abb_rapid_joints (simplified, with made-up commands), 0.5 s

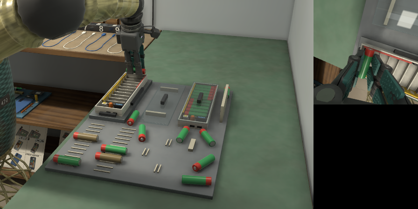R joints 118 8 81 108 -66 -63 -84, 519 277 81, -1 26 -97, 0 -97 -26, 18. Torso joints 458. Camera 880 -876 541, -22 87 -44, 97 25 1
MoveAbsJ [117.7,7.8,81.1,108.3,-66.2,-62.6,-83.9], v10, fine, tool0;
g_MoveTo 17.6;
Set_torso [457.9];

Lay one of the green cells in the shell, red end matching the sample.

MoveAbsJ [117.3,6.6,80.8,108.3,-67.0,-61.2,-83.1], v40, fine, tool0;
g_MoveTo 11.8;
